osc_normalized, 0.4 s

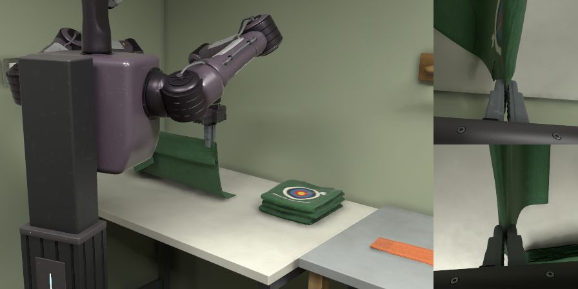R 506 -119 983, 0 0 -100, 94 -34 0, 4. L 654 276 984, 0 0 -100, -94 34 0, 4. Base. Camera -1099 -752 1422, 91 34 -25, 36 -93 2

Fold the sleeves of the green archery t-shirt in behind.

[-0.007, 0.007, -0.002, 0.000, 0.000, 0.000, 0.93, -0.007, 0.001, -0.005, 0.000, 0.000, 0.000, 0.96, 0.000, 0.000, 0.000]
